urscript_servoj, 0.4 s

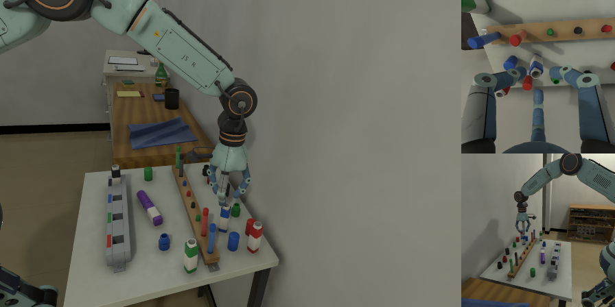R joints 10 46 72 1 56 -68, 598 -108 117, 0 0 -100, 54 84 0, 41, tips 0 -28 146, 24 14 147, -25 15 147. Torso joints 289. Base. Camera 375 -611 519, 36 81 -46, 93 -35 11
servoj([0.1726, 0.8009, 1.2497, 0.0217, 0.9691, -1.1830])
rq_move(182)
set_thumb([0.000, -0.028, 0.146])
set_index([0.024, 0.014, 0.147])
set_middle([-0.025, 0.015, 0.147])
set_torso([0.289])
set_base([0.000, 0.000, 0.0000])

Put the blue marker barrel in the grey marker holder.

servoj([0.1786, 0.8209, 1.2303, 0.0235, 0.9579, -1.1625])
set_middle([-0.024, 0.015, 0.147])
set_base([0.000, 0.000, 0.0001])
